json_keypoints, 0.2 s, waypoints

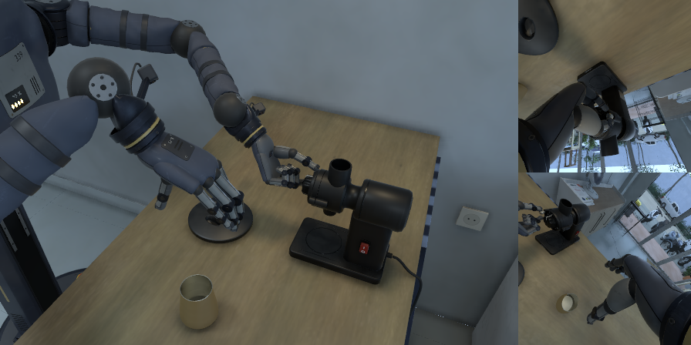R 569 -253 287, 0 0 -100, 100 0 0, 96, tips 15 -12 123, 21 106 124, 4 106 125, -13 107 122, -28 104 102. L 731 18 165, 97 -24 -1, 6 21 98, 7, tips 16 -30 124, 16 -62 125, 7 -42 70, -9 -40 62, -22 -40 56. Base. Camera 730 -697 717, -12 78 -61, 99 17 1
{"right": {"points": [568.7, -252.8, 406.5, 510.6, -252.8, 286.6, 626.6, -252.7, 286.5], "thumb": [14.9, -12.1, 123.1], "index": [21.1, 105.7, 124.2], "middle": [4.0, 106.3, 125.3], "ring": [-12.5, 106.7, 121.6], "little": [-28.1, 104.4, 102.2]}, "left": {"points": [614.5, 46.6, 165.3, 731.8, 21.0, 177.7, 730.3, 15.3, 151.7], "thumb": [15.6, -30.5, 124.5], "index": [15.6, -62.5, 125.1], "middle": [6.8, -41.7, 70.5], "ring": [-9.5, -40.0, 62.1], "little": [-21.7, -40.2, 55.5]}, "base": [0.0, 0.0, 0.000]}

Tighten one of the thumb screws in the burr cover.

{"right": {"points": [568.5, -252.6, 406.6, 510.4, -252.6, 286.7, 626.4, -252.5, 286.6]}, "left": {"points": [614.7, 48.3, 164.6, 733.1, 26.6, 174.9, 729.3, 11.7, 153.4], "thumb": [14.7, -31.1, 124.4], "index": [15.6, -63.1, 125.6], "middle": [6.3, -42.1, 71.8], "ring": [-9.5, -40.6, 63.9], "little": [-21.7, -40.2, 57.0]}, "base": [0.2, 0.0, 0.000]}
